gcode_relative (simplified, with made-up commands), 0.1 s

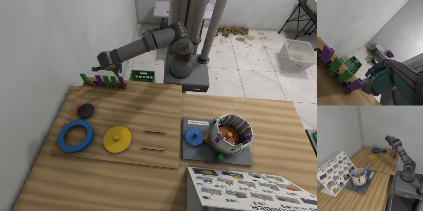R 244 -353 977, 0 0 -100, -100 -1 0, 20, tips 13 23 105, 20 56 105, 5 56 105. Base. Camera 830 -87 1621, -53 -4 -85, -8 100 0

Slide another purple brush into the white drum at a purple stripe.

G4 P0
